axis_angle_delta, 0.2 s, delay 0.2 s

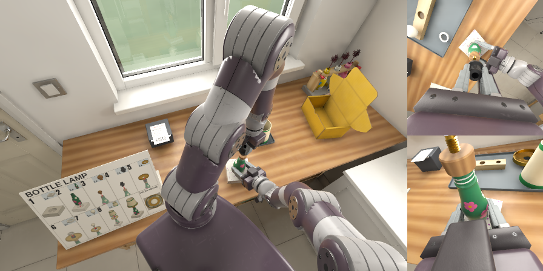R 362 246 71, 15 87 -47, 99 -17 0, 55. L 353 247 247, 0 0 -100, -2 -100 0, 27. Base. Head 50 56. Camera -11 56 897, 36 43 -83, 76 -64 0

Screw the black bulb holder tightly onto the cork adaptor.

right position: 0.0 0.0 0.0; gripper: 4.3
left position: 0.8 0.3 -1.1; gripper: 2.0
base: 0.0 0.0 0.0
